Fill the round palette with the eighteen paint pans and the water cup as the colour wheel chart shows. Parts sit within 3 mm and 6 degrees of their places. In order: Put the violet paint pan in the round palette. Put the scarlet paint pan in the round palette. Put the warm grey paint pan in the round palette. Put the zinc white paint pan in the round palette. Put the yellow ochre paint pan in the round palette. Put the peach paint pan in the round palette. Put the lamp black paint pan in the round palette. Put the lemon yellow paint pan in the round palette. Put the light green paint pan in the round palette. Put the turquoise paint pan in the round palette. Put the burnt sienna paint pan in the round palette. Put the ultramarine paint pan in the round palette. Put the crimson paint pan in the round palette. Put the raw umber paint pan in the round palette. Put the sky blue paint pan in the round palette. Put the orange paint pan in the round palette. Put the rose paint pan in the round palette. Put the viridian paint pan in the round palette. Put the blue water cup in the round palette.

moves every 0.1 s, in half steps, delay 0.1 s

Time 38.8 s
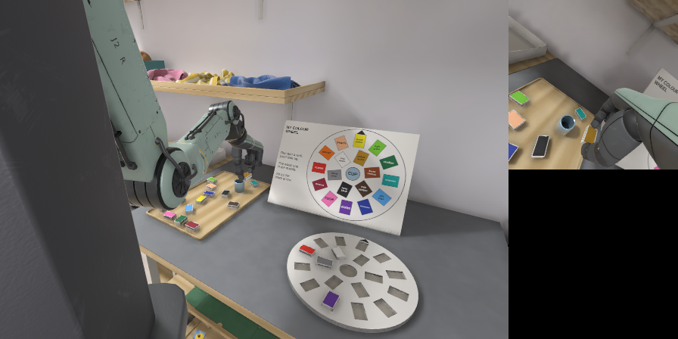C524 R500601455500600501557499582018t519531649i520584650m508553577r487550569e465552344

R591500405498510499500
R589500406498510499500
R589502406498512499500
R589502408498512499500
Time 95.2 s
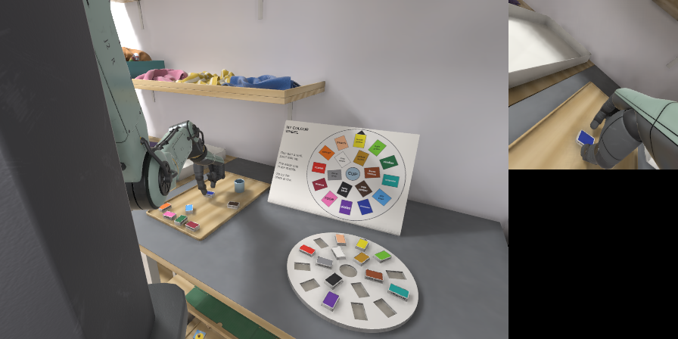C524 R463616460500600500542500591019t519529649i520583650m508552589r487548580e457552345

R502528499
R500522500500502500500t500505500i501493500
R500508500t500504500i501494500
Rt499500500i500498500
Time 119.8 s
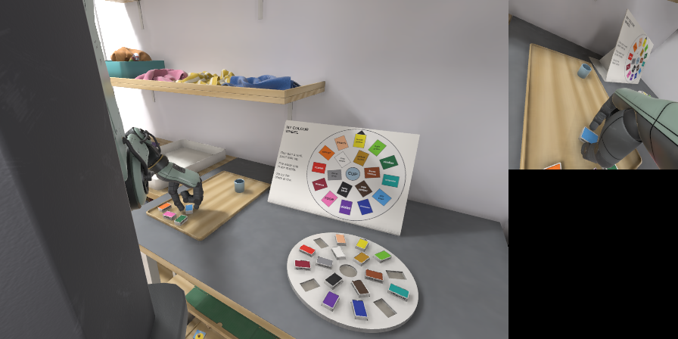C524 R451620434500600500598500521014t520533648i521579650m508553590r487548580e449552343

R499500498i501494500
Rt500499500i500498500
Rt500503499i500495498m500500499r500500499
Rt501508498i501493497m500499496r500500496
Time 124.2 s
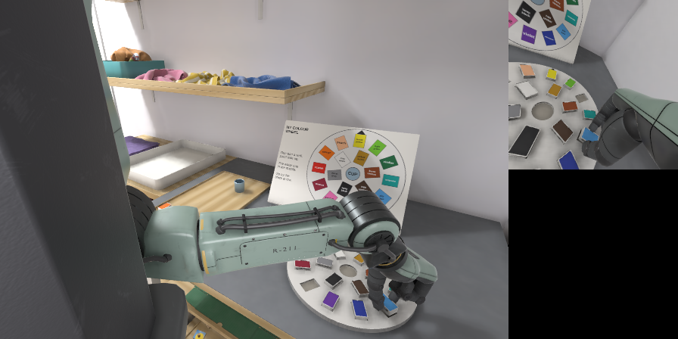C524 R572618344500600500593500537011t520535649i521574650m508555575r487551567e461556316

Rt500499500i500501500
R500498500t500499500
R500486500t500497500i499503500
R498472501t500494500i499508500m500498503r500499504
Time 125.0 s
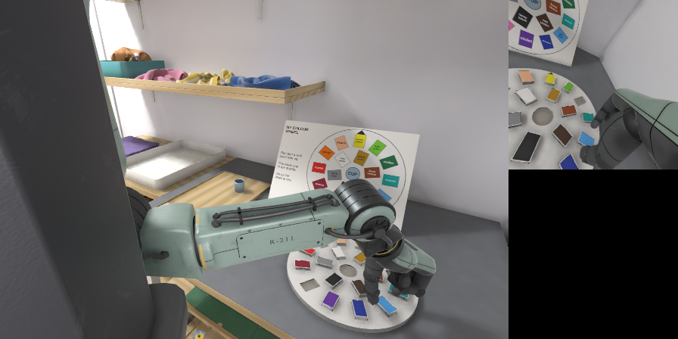C524 R571614345500600500595500533026t519525649i520586650m509554580r487549573e459556316

R449490549496532499500m500500506
R442490553496530499500m500500503r500500502
R438492556496528499500m500500502
R435492559498524501500m500500502
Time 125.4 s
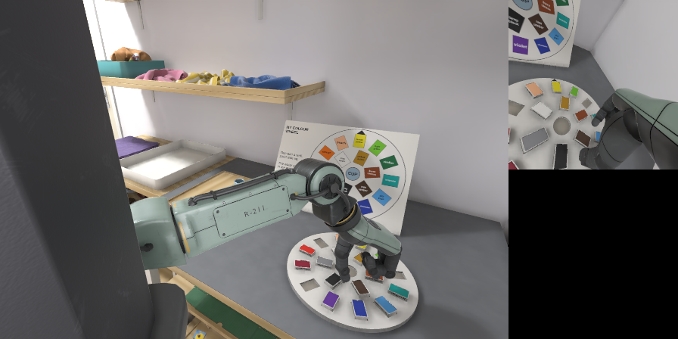C524 R560611356500600497600500510030t519523649i519590650m508553587r487548579e453556313

R427494561499518502500
R422494563497514503500
R417496562m500500501
R411496563497500503500
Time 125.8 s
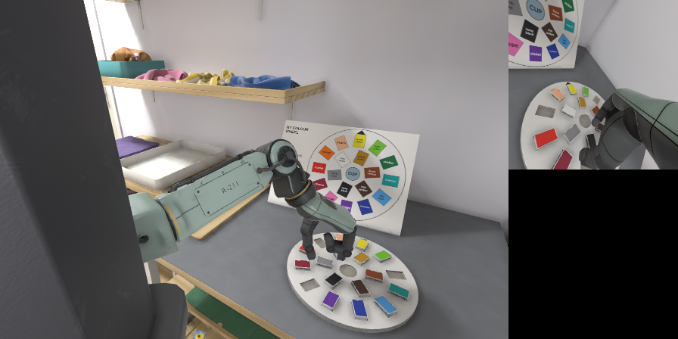C524 R544609369501600494600499494030t519523649i519590650m508553589r487549579e452556310

R405496563497492503500
R401496564499486502500
R399496562499480504500
R394496562499474504500
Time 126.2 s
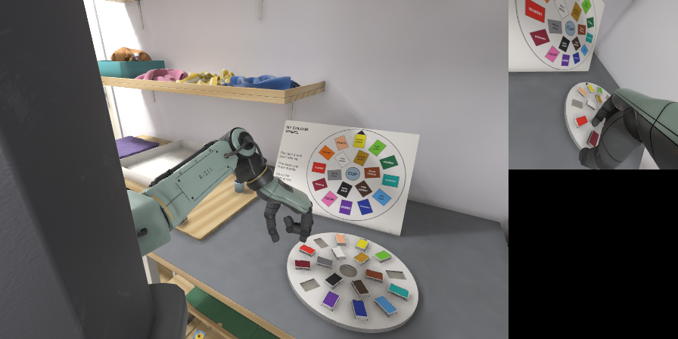C524 R524608382502600491600498499030t519523649i519590650m508553590r487549579e454555307

R392498560499470504500
R391498558499466504500
R389498559500464506500
R389498559502464506500
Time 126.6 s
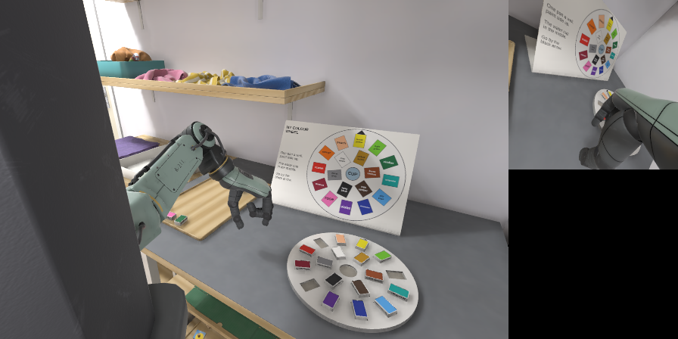C524 R501607396504600491598498520030t519523649i519590650m508553590r487549579e457555306

R389502559502464506500
R389506559502464506500
R389508559502466506500
R391512558502468506500
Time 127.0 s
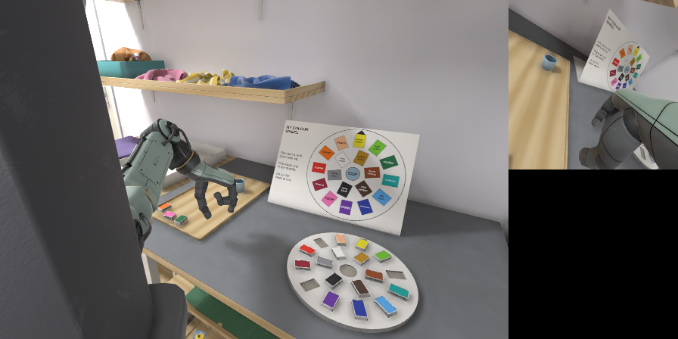C524 R477607409505600493589499545030t519523649i519590650m508553590r487549579e459556310

R391514558504472507500
R392518560504478507500
R394520562504486507500
R396522561504492507500
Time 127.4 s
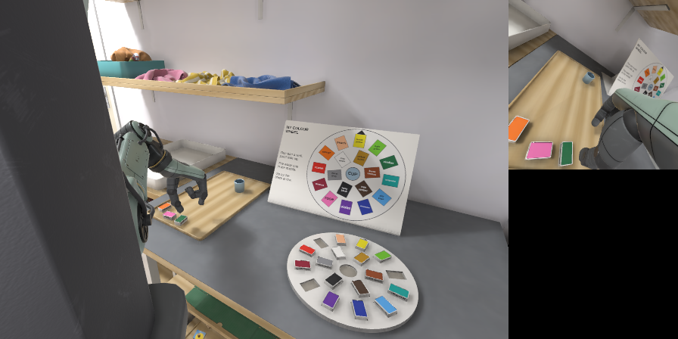C524 R454610422504600496579499562030t519523649i519590650m508553590r487549579e457556320

R408522558504498507500
R422520550503504505500
R447514535503504505500
R472508520501502504500
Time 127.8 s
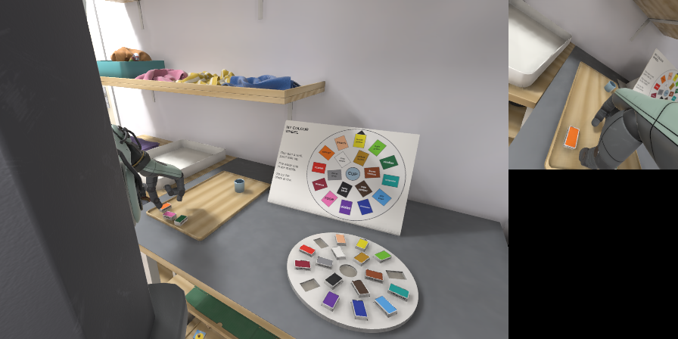C524 R434614434502600499578499563030t519523649i519590650m508553590r487549579e449554335

R489504507501502504500
R497500503
R500502500
hold
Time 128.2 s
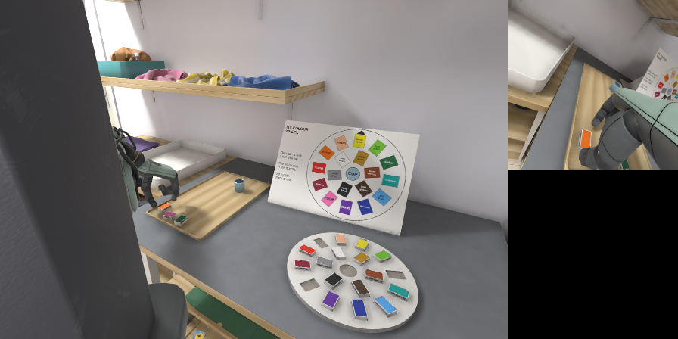C524 R430615437500600500579500561030t519523649i519590650m508553590r487549579e447553338

hold
hold
R500516500t500503500i500497500
R500528500t500505500i500495500
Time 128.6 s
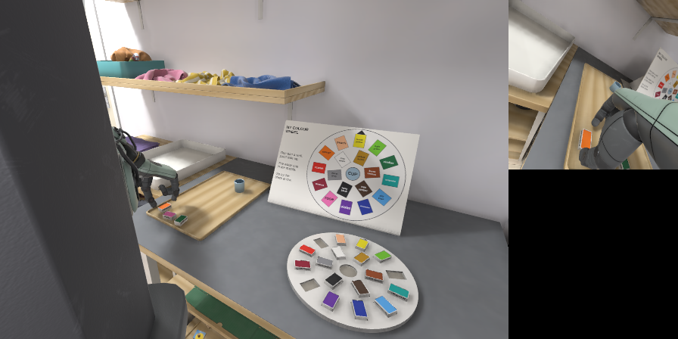C524 R430616437500600500579500561030t519523649i519590650m508553590r487549579e447553338

R500522500t500505500
R500508500t500504500i500495500
Rt500504500i500495500
Rt500504500
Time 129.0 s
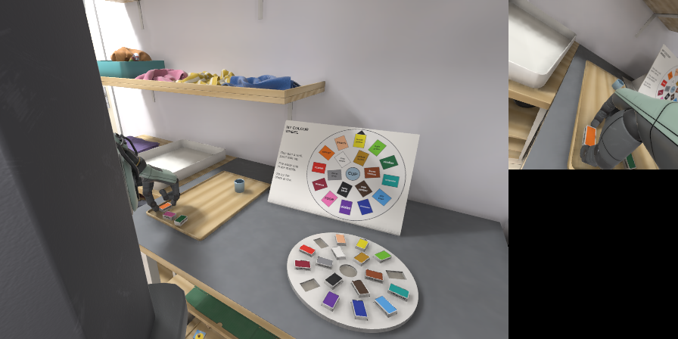C524 R430620437500600500579500561023t520528649i520585650m508553590r487549579e447553338

Rt500503499i500497499m500500499
Rt500506498i501494498m500500496r500500497
Rt500507498i501493498
R500498500i501493499m500500496r500500496
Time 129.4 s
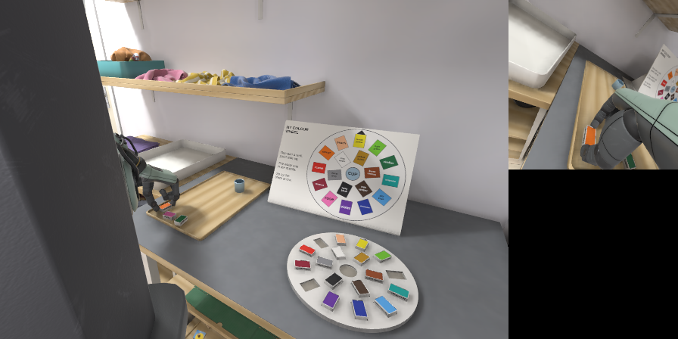C524 R430620437500600500579500561020t520529648i520583649m508553587r487549578e447553338

R500484500m500500496r500500497
R502470499m500500496r500500497
R507468496498498499500m500500496r500500497
R521470492498494499500m500500496r500500497
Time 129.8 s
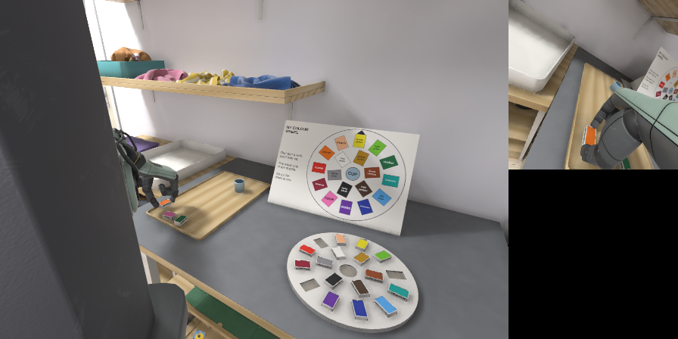C524 R430616437500600500579500562020t520529648i520583650m508553582r487549574e447553338

R544474486500488500500m500500496r500501497
R568476476500482500500m500500497r500501497
R593482467500476500500m500501497r500501497
R606486463500472500500
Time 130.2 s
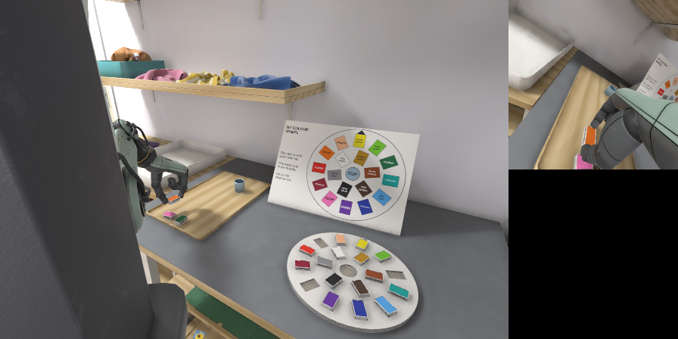C524 R441610433500600499571501570020t520529648i520583650m508553578r487550570e452555330

R606492463502472499500r499501498
R598496465502472499500
R591500467501474498500
R585500471501478498500
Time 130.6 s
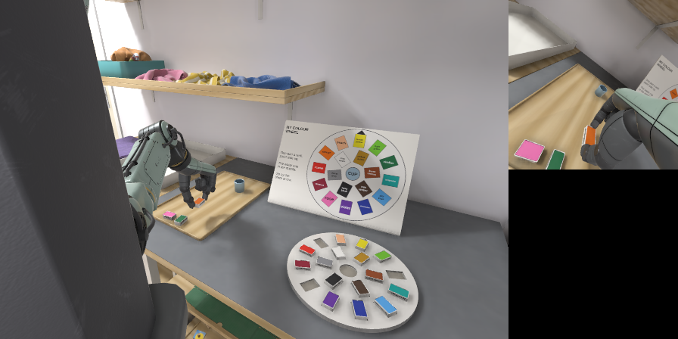C524 R464608425499600500554501584021t520529648i520583650m508554576r486551568e458556313

R581500472499478498500
R580500472499478498500
R580500472501480498500
R579502470499480498500
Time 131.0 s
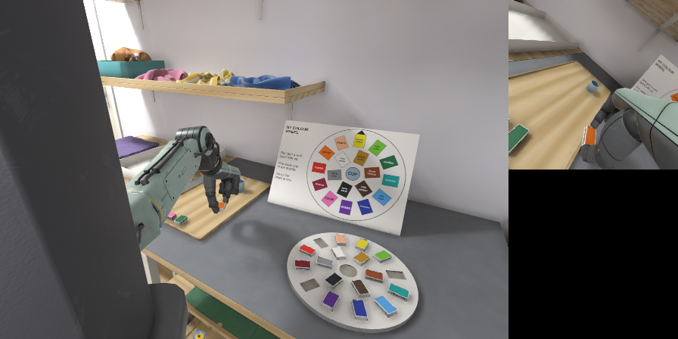C524 R482608418500600500539500592021t520529648i520583650m508554576r486551567e456555305

R580500472500478500500
R580500472500478500500
R581502472499478498500
R585504471499478498500
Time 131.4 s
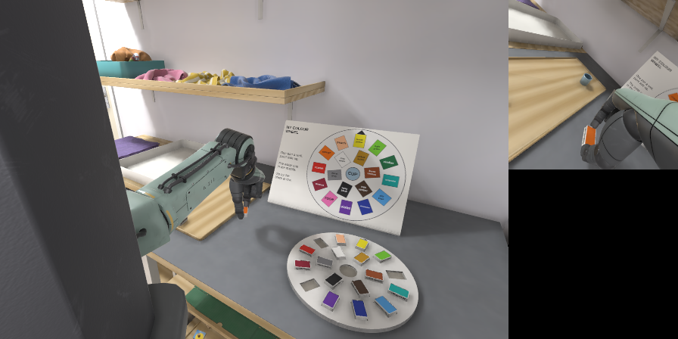C524 R499608412499600500523500597021t520529648i520583650m508554576r486551567e453555307

R587504470499476498500
R593508467498474499500
R602512464498472499500
R608516463499470498500
